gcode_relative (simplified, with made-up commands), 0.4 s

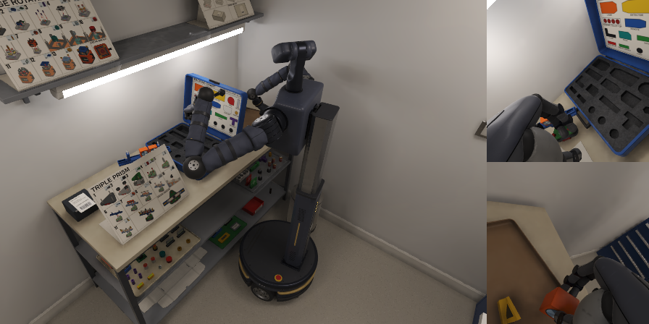R 357 -453 80, 0 2 -100, -90 -43 -1, 24, tips 15 28 124, 23 67 125, 5 67 124, -9 40 60, -21 40 54. L 438 202 388, -1 0 -100, -94 34 1, 21, tips 15 -29 125, 24 -65 125, 7 -65 125, -10 -41 66, -21 -39 60. Base. Camera -332 1211 1192, 35 -69 -64, -88 -47 2

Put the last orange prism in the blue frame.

T1 G91 G1 X49.2 Y23.2 Z69.4 A2.3 B-6.1 C30.3 S8.9
T1 M100 (thumb) -1.3 -8.5 6.2
T1 M100 (index) 0.3 4.6 2.1
T1 M100 (middle) 0.2 4.8 3.3
T1 M100 (ring) 0.0 1.0 -1.4
T1 M100 (little) -0.4 1.3 -1.1
T2 G91 G1 X0.0 Y0.0 Z0.0 A0.0 B0.0 C0.0 S21.5
